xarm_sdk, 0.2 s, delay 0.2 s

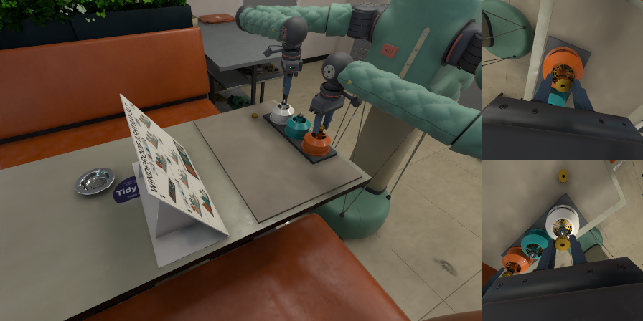R 578 -182 913, 0 0 -100, -57 -82 0, 27. L 610 39 868, 0 0 -100, 100 -1 0, 37. Base. Camera 1242 450 1351, -43 -60 -68, -82 57 1
right.set_servo_cartesian([578.2, -182.2, 913.1, 179.9, 0.1, -34.9])
right.set_gripper_position(206)
left.set_servo_cartesian([610.0, 38.6, 867.6, -179.9, 0.1, 89.2])
left.set_gripper_position(288)
base.move(0.0, 0.0, 0.0)

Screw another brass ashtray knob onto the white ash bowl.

right.set_servo_cartesian([578.6, -182.1, 878.8, 179.9, 0.1, -34.9])
right.set_gripper_position(0)
left.set_servo_cartesian([610.6, 38.8, 867.6, -179.9, -0.1, 140.8])
base.move(0.0, -0.1, 0.0)
